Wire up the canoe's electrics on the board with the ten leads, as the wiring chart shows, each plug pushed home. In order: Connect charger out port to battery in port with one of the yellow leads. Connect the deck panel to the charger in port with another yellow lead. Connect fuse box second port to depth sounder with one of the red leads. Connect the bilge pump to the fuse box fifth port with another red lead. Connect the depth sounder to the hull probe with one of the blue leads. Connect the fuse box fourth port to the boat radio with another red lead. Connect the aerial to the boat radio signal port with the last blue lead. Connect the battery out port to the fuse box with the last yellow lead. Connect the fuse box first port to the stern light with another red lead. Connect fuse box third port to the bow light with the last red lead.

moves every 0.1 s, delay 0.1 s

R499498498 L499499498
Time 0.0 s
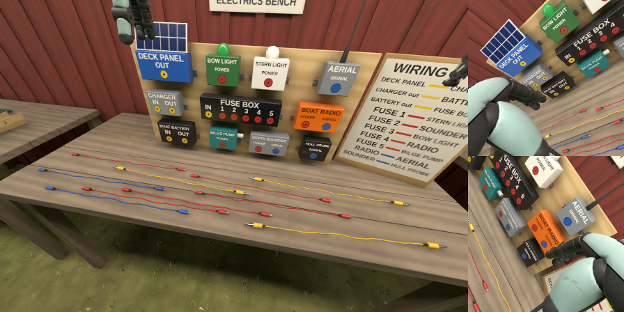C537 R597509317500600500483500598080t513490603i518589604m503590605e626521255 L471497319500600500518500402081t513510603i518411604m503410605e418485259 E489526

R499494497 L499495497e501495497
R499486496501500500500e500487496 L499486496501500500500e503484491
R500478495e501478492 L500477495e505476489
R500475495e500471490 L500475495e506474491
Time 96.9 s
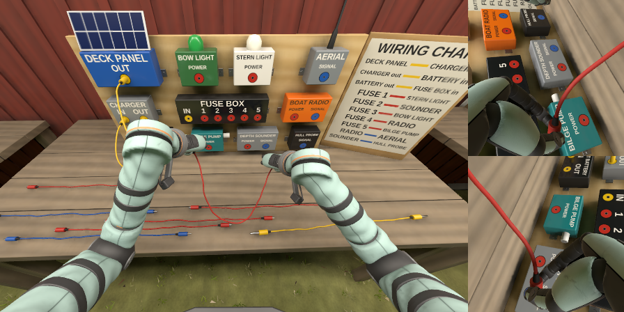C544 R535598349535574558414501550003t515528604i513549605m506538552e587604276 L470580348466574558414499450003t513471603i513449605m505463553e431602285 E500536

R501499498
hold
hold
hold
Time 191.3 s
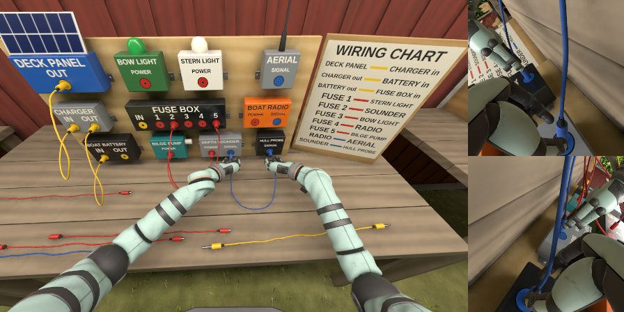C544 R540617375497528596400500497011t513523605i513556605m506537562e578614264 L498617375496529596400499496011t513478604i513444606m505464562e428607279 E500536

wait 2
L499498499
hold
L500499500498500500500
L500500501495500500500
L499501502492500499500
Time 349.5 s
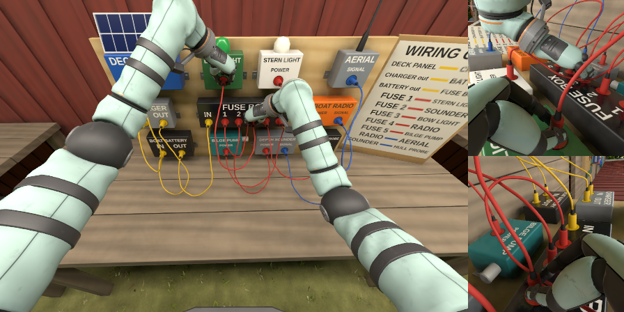C544 R518579384506575565400506502001t515530604i514549605m506538553e562582302 L493543384491577563402483506001t518470603i515451606m506463552e443545312 E500536

hold
hold
R502501505t501528487i505473486 L498501505500499498500t498486495i502516494
R502501504500501501500t499514494i502486494m500499504 L498501504500499496500t501500500i501500500
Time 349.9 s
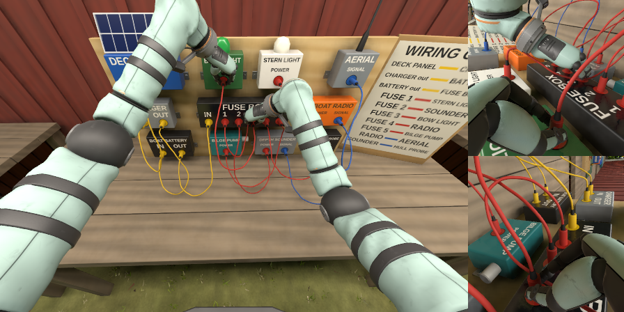C544 R518579384506575565400506502001t515530604i514549605m506538553e562582302 L493543384490577563402482506001t517470604i513451605m506463552e443544312 E500536

R501501502500501502500t498498499i500501499m499499508 L498501502500500493500t500501500i501499500
R501501500500500503500t498493500i499507500m499499505 L498501500500500491500t500501500i501499500
R501500498500500504500t497492500i499508500e498506497 L500500497500500491500t500502500i500499500
R500497495500500503500i499507500m500500502 L500497494500500492500t500503500i500498500
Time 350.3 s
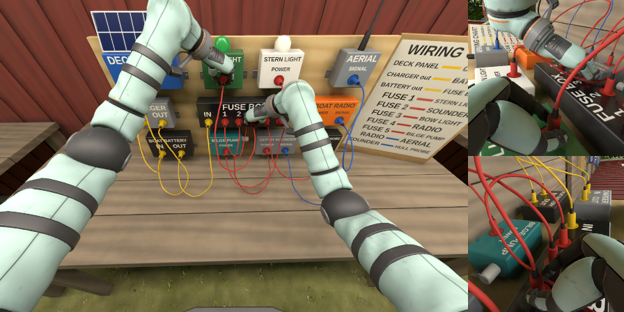C544 R519580383504576565400503502007t513525604i513553605m505537559e562583299 L493544383498578562400493506004t518472604i514448606m506463552e440548310 E500536

R499494492500500502500t499497500 L500494491501500494500t498506500i500495499m500501504
R499493490t501500500 L500493490t496505500i499496499m500501505e501507499
R500491488500501500500t500501500i500499500m500500502 L499491488500499499500i499497500m500500505e500503500
R502489484500502500500 L499489484m500500505
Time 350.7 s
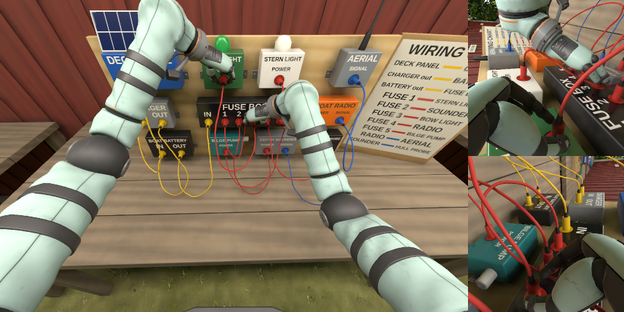C544 R518578380502576565400500503013t513521604i513558605m505536561e562585298 L494542380503578563400500505011t515477604i513444605m506464556e438552310 E500536

R504487476500503500500 L497487476500497500500t498500500m500500502
R506486468501505500500 L495486467501494500500m499500502
R508487459501507500500 L493486457501492500500m499500502
R510488452500509499500e510515488 L492488451501490500500
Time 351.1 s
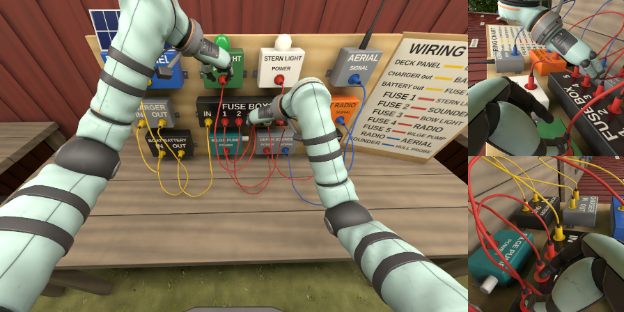C544 R520573368506575566400500509012t512522604i513557605m505536562e565588295 L492537368499577564400500499012t513478604i513443606m505464560e433553309 E500536

R511490450500511499500e509514488 L491491449501488501500m500500502
R511493451500512500500e511512489 L490494449500487501500
R511495452500512500500e513509491 L489496450500486501500
R512497455500513499500e515505493 L488498453501486501500m500500501
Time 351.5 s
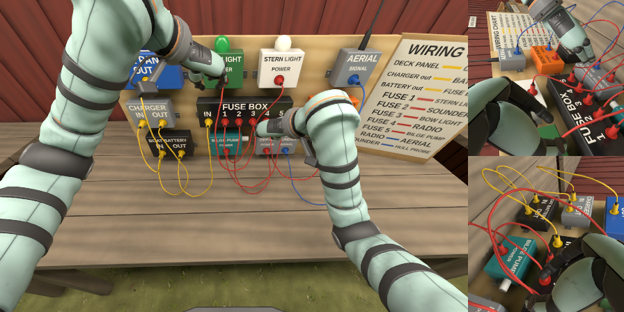C544 R525569347517574565403500526012t512522604i513557605m505536562e570595290 L487534347487575564402500480012t513478604i513443606m505464562e422551307 E500536

R515500462500512499500e516503493 L484505461501487501500
R518504471500510499500e517505491 L479514471500489500500
R521510483500509499500e516509487 L474524483500491500500
R524514492500508499500e514514482 L470531492500491501500
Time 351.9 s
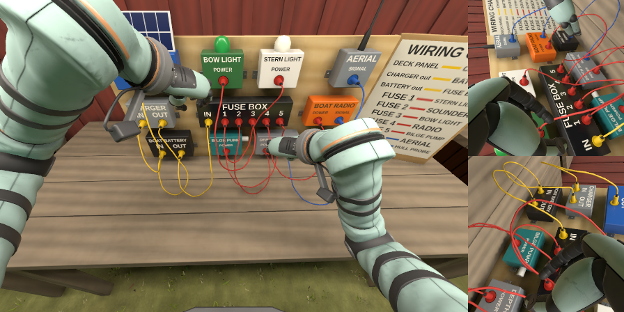C544 R533571333528573562409500541012t512522604i513557605m505536562e577597287 L478538332475574563407500463012t513478604i513443606m505464562e410545303 E500536

R526516497500507500500e512516478 L468536497500492501500
R527516499500507500500e511516476 L467538499500492500500
R527516500500507499500e511515476 L467538500500492500500
R528516499500507499500e511514475 L467538500500493501500
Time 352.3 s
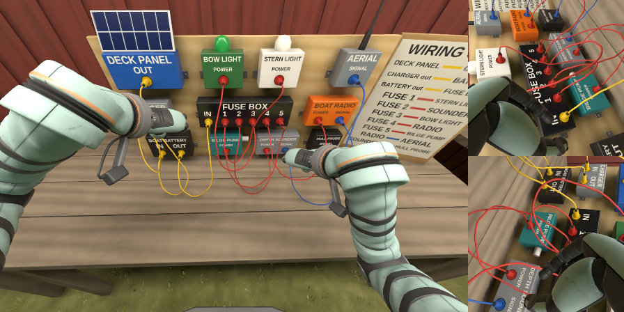C544 R544578332535573559414500551012t512522604i513557605m505536562e583604277 L464555331467573560412500452012t513478604i513443606m505464562e397557295 E500536

R528517499501507499500 L467538500500493501500
R527517500501507499500 L467538500501492501500e483539465
R527516500501507500500 L468538500501492501500e486538462
R527516500501507500500 L468539500501492501500e487534459
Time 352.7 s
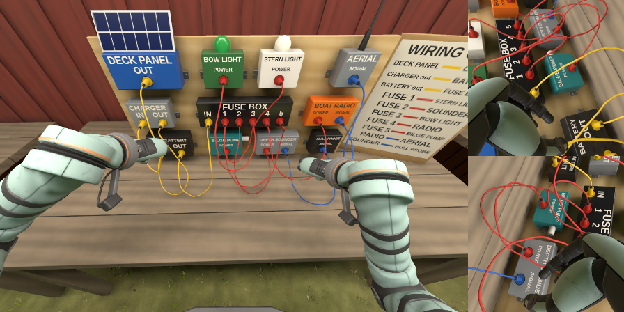C544 R557586332542572556420500560012t512522604i513557605m505536562e588610266 L449572332460573556418500442012t513478604i513443606m505464562e388574281 E500536

R527517500500507499500 L467538500501492501500e488529457
R527517499500507499500 L468538500501493501500e491525458
R524514499501506500500 L471534500501494501500
R520512500501505500500 L476528500501494501500
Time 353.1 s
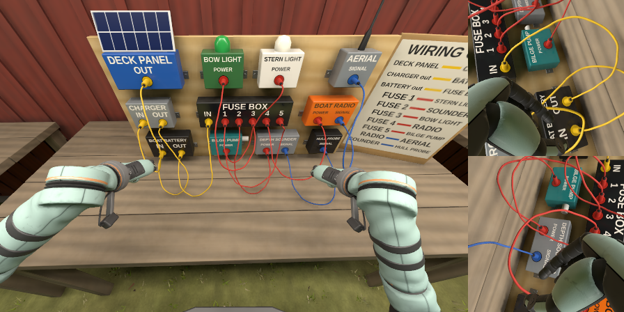C544 R569594332547571552426500567012t512522604i513557605m505536562e592613254 L435589333454571553425500434012t513478604i513443606m505464562e382587262 E500536

R515508500500504499500 L483520500
R510505500500503500500 L490512500500497500500
L495505500
R501500499
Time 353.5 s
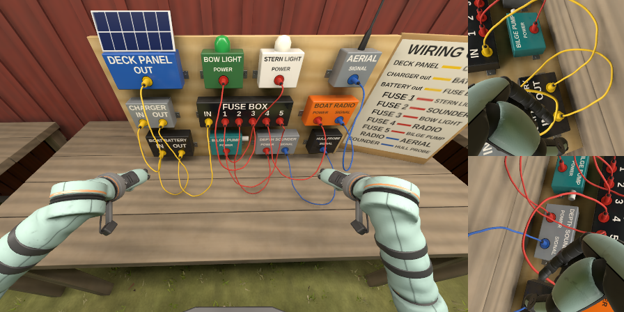C544 R575598332550571549430500571012t512522604i513557605m505536562e594614249 L428598333451571550429500430012t513478604i513443606m505464562e380591252 E500536

L500499499
hold
hold
hold
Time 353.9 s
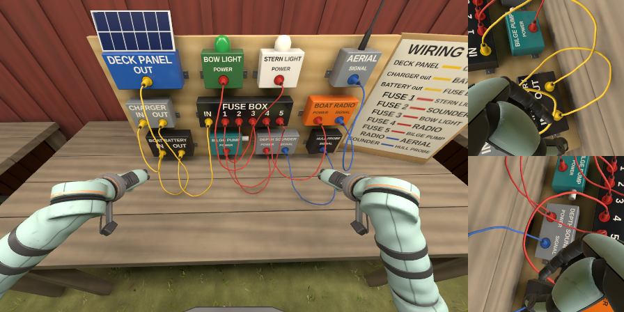C544 R575598332550571549430500571012t512522604i513557605m505536562e594614248 L427598333451571550429500430012t513478604i513443606m505464562e380591251 E500536

hold
hold
hold
hold
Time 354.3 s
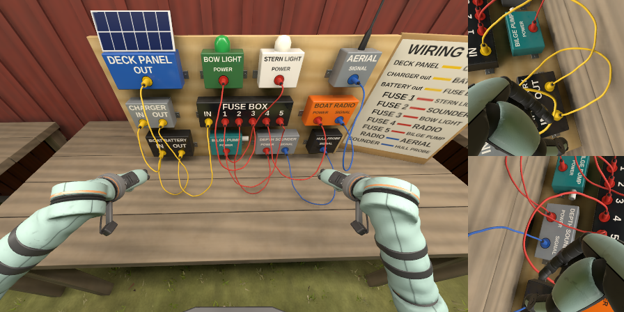C544 R575598332550571549430500571012t512522604i513557605m505536562e594614248 L427598333451571550429500430012t513478604i513443606m505464562e380591251 E500536

done
